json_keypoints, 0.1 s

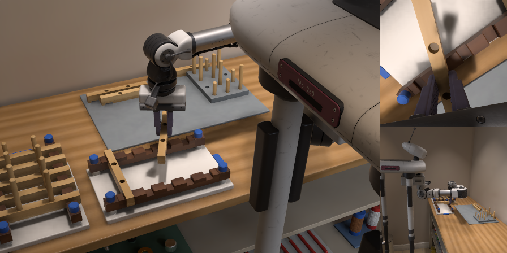R 560 199 94, 0 -1 -100, 41 91 -1, 17. Base. Camera -467 563 855, 76 -32 -57, -39 -92 0
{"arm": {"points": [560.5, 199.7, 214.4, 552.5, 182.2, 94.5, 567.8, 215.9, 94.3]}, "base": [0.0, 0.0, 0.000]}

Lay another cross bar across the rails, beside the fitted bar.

{"arm": {"points": [538.7, 234.4, 214.4, 535.3, 224.7, 94.4, 540.5, 244.4, 94.4]}, "base": [-0.1, 0.0, 0.000]}
